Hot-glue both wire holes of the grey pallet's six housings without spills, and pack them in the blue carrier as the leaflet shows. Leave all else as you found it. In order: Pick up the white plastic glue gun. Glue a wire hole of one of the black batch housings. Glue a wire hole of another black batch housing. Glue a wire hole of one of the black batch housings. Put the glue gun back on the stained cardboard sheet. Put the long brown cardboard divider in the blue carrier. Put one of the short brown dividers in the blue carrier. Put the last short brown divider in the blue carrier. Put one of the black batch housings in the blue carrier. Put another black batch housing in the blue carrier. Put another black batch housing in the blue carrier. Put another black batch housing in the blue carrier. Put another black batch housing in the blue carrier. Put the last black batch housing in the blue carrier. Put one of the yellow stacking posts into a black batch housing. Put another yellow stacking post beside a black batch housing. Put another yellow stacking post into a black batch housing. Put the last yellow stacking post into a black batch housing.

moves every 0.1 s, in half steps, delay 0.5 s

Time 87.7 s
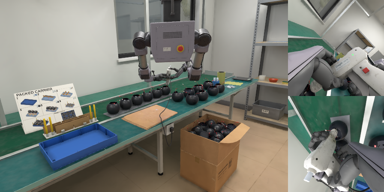C517 R560589727402480500480598500056t515514624i524585626m505585625r486582622l464583609e603582645 L561603743595511469468508405039t515483625i523429625m505429626r487433622l468435609e500577658

Li499522493r498505499l498501500
Li499522493r498505499l498502500
R500502500t501517497i499490499m500493499 Li499522493r498505498l498502500
R500506500t500503500i500498500m500499500 Li499522493r498505498l498502500
R498510502t500499500i500501500m500501500r500501500l500501500 Li499522493r498505499l498502500
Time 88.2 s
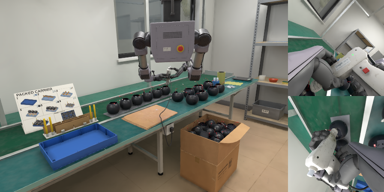C517 R560588727402480500480598500049t516518624i524581625m505581625r487576622l466576609e603582645 L561603743595511469468508405039t515483625i523429625m505429626r487433622l468435608e500577658

Li499522493r498504499l498502500
Rt500504500i500499500m500499500r500502500l500502500 Li499522493r498504499l498502500
Rt500505500i500499500m500499500r500502500l500502500 Li499522493r498504499l498502500
Rt500503500i500501500m500502500r500505500l499504500 Li499522493r498504499l498503499
Rt500496499i500505500m500506499r499510500l498510500 Li499522493r498504499l498503499
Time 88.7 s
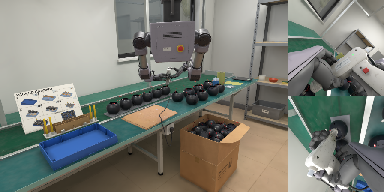C517 R560588727402480500480598500051t516516624i524582625m505582625r487575622l466576609e603582645 L561603743595511469468508405039t515483625i523429625m505429626r487433622l468435609e500577658

Rt499492499i501508500m500509499r499512500l498509500 Li499522493r498504499l498502500
R500498500t499492500i501507500m500508500 L500498502i499522493r498504499l498501500
R498494500t499496500i500502500m500502500 L498490502i499523493r498504499l498501500
R498486500i500498500m500498500l500501500 L498478500i499523493r498504499l498502500
R500472494t500501500i500496500m500496500l500502500 L500464494i499522493r498504499l498502500
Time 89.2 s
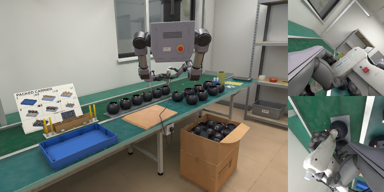C517 R560589728402480500480598500063t516510625i524587625m505587626r486579622l465579609e603581645 L561603743595511469468508405039t516483625i523429625m505429626r488434622l468436609e500577658

R507452490i500496500m500496500l500502499 L509450491i499522493r498504499l498502500
R519432491 L521432491i499522493r498504499l498502500
R526428498i500499500 L526426496t505458486i499522493r498504499l498502500
R518458501 L518454501i499522493r498504499l498502500
R504488500 L504488500i499522493r498504499l498502500
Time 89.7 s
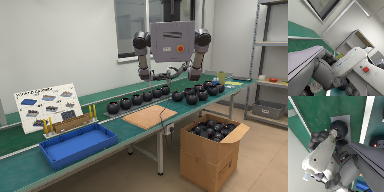C517 R560588727402480500480598500078t515502624i525594625m505594625r485590622l463588609e603581645 L560601743595511469468508405039t516483625i523429625m505429626r488434622l468436609e500578657

Lt506458485i499522493r498504499l498502499
Li499522493r498504499l498503499
Li499522493r498504499l498502500
Li499522493r498504499l498501500
Li499522493r498504499l498502500
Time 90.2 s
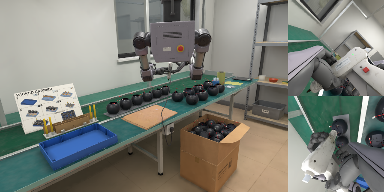C517 R564573726402481500481598500073t515502624i524591625m505591625r485590622l464587610e607581646 L565586741595511470469508405039t516483625i523429625m505429626r488434622l468436609e505580652

Li499522493r498504499l498502500 B497501503
Li499522493r498504499l498502500 B488506510
Li499522493r498504499l498502500 B475512521
Li499522493r498504499l498502500 B462517531
Li499522493r498504499l498502500 B453520538
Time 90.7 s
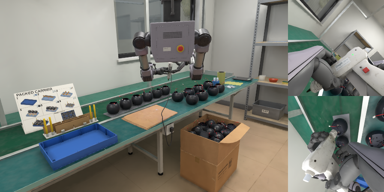C517 R564573726402480500480598500073t515502624i524591625m505591625r485590622l464587610e607581646 L565586741595511469468508405039t515483625i523429625m505429626r488434622l468435609e505580652

Li499522493r498504499l498502500 B448523543
L502498500i499522493r498504499l498502500 B445524546
Li499522493r498504499l498503499 B447523544
Li499522493r498504499l498503499 B453520538
Li499522493r498504499l498502500 B461517532
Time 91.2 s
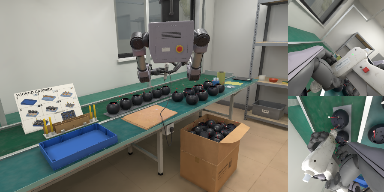C517 R551573717402480494480598499073t515502624i524591625m505591625r485590622l464587610e599581640 L551586733596511475474508404039t516483625i523429625m505429626r488434622l468435609e496580639

Li499522493r498504499l498501500 B473512522
Li499522493r498504499l498501500 B487506511
Li499522493r498504499l498502500
Li499522493r498504499l498502500
Li499522493r498504499l498502500
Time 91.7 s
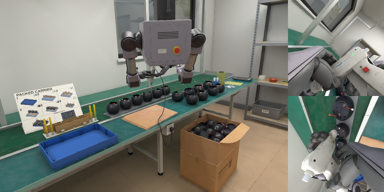C517 R521573690404480479481598496073t515502624i524591625m505591625r485590622l464587610e578581619 L518586705599511490489508401039t516483625i523429625m505429626r488434622l468436608e477580602

Li499523493r498504499l498502500
Li499523493r498504499l498502500
Lt505458486i499522493r498504499l498502500
Li499522493r498504499l498502500
Li499522493r498504499l498502499
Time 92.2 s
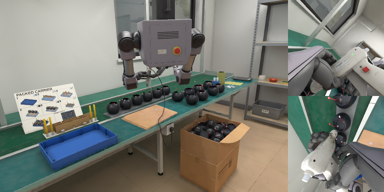C517 R511573679405481474481598495073t515502624i524591625m505591625r485590622l464587610e574581613 L508586694599511495494508400039t516483625i523429625m505429626r488434622l468436609e474580592

Li499522493r498504499l498502499
Rt500502500l500502500 Li499522493r498504499l498502500
R492514498t500505500i500496500m500496500r500497500l500498500 L492512498i499522493r498504499l498501500
R482536493498498500500t500506500i500495500m500495500r500496500l501497500 L483534491i499522493r498504499l498501500
R475548488t500501500i500495500m500495500r500496500l501496500 L475550486i499522493r498504499l498502500
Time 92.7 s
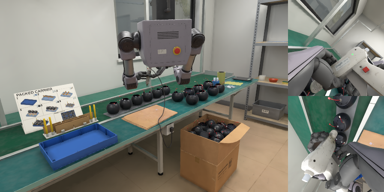C517 R511573679405480474481598495073t515502624i524591625m505591625r485590622l464587610e574581613 L508586694599511495494508400039t516483625i523429625m505429626r488434622l468436609e474580592

R473552486m500498500r500497500l500499500 L473554488i499522493r498504499l498502500
R480548493t500506500r500495500l500499500 L480548495i499522493r498504499l498502500
R490540503t500511500i500496500l500499500 L492538503i499522493r498504499l498502500
R499530512 L499528512i499522493r498504499l498502500
R505520514i500495500m500497500r500498500l500498500 L503518514i499522493r498504499l498502500
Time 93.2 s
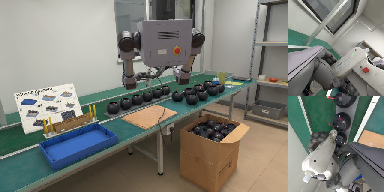C517 R510576678406480474481598494067t515505624i524587625m505587625r486588622l464585610e572581612 L506589693599511495494508400039t515483625i523429625m505429626r488434622l468435609e472581591

R503512510 L503510510i499522493r498504499l498503499
R502506504 Li499522493r498504499l498503499
Rt501508500m500498500 Li499522493r498504499l498502500
Rt501507500i500497500 Li499522493r498504499l497501500
Rt501506500m500499500 Li499522493r498504499l497502500
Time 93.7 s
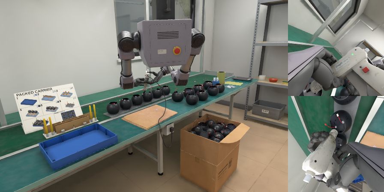C517 R505588677406480473481598494065t514507624i524586625m505587625r486582622l465582610e568582609 L502602692599511495494508400039t515483625i523429625m505429626r488434622l468435609e467579594

Li499522493r498505499l497502500
R500498502i500498500 Li499522493m500512497r498505499l497502500
Rt502514500i500494500m500497500 Li499522493r498505499l497502500
R500496502t502525497i499488499m500494499 L500500502i499522493r498505499l497502500
Rt503532495i499483499m500491499 Li499522493r498505498l497502500
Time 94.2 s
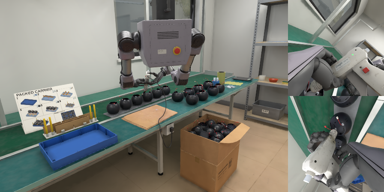C517 R506590679406480473481598494064t514507624i524586625m505586625r486581622l465581610e569582610 L503603694599511495494508400039t515483625i523429625m505429626r487434622l468435609e467578595

Li499522493r498505498l497502500
Rt503524496m500490499r500497500l501498500 Li499522493r498505498l497503499
R502502500t503516498i499491499m500495499r500496500l501496500 Li499522493r498505499l497503499
Rt503509499i500495499m500498499 Li499522493r498505499l497502500
Rm500498500 Li499522493r498505499l497502500
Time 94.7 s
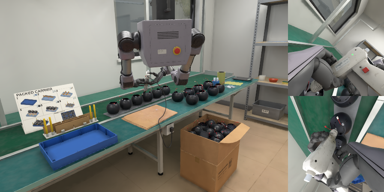C517 R506590679406480474481598494061t515510624i524585625m505585625r486581622l465581610e569581610 L503603694599511495494508400039t515482625i523429625m505429626r487433622l468435609e467578596

R500502502t502508500i500496500m500498500 Li499522493r498505499l497502500
Rt501507500i500497500m500498500 Lt507459485i499522493r498505499l497502500
Rt501506500i500497500m500499500 Li499522493r498505498l497502500
Rt501505500i500498500 Li499522493r498505498l497502500
Rt501505500 Li499522493r498505499l497502500
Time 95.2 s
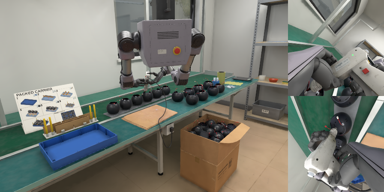C517 R506589679406480473481598494052t514514624i524581625m505581625r486578622l466577610e569581610 L503603694599511495494508400039t514482625i523429625m505429626r487433622l468434608e467578596

Rt501507500i500496500 Li499522493r498504499l497502500
Rt501512499i500493500m500496499 Lt506459486i499522493r498504499l497502500
R500500500t500507500i500496500m500498500 Li499523493r498505499l497502500
Rt500501500i500499500m500499500 Li499523493r498505499l497502500
R500502500t500499500i500501500m500501500r500501500l500501500 Li499523493r498505499l497502500
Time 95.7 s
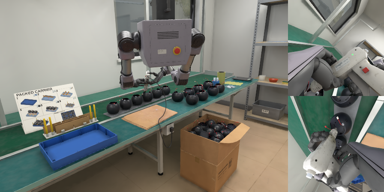C517 R506589679406480474481598494059t515510625i524583625m505583626r487577622l466577610e569581610 L503603694599511495494508400039t515482625i523429625m505429626r487433622l468435609e467578596

Rt500499500i500501500m500501500 Li499522493r498505499l497502500
Rm500501500r500502500l500502500 Li499522493r498505499l497502500
Rt500501500i500500499r500502500 Li499523493r498505499l497502500
Rt500497500i500503500m500503500r500505500l499504500 Li499523493r498505498l497502500
Rt499496500i500505500m500506500r499508500l499506500 Li499523493r498505498l497502500
